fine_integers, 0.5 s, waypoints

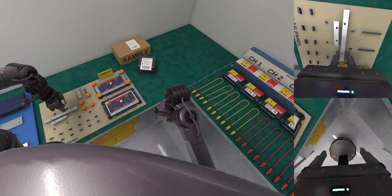R 374 -33 142, 0 0 -100, 0 -100 0, 110. L 346 551 69, 0 0 -100, 72 69 0, 24. Camera 121 18 720, 51 11 -85, 21 -98 0
37381,-3296,14198,31398,3,-33,11000,34608,55121,6881,12318,28891,-73,2393

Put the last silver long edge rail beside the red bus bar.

37385,-3293,14194,31399,-13,-33,11000,34615,54971,3029,12310,28899,-50,2393
